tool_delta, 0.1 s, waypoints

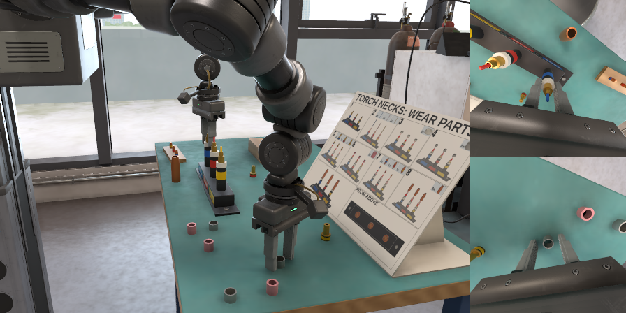R 87 399 619, 0 100 0, -70 0 -72, 42. L -72 303 1069, 0 100 0, -53 0 85, 25. Base. Camera 414, 0 31 95, 100 -1 0

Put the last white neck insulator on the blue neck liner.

R500500500500500501474 L500500500500500499517 B500500500
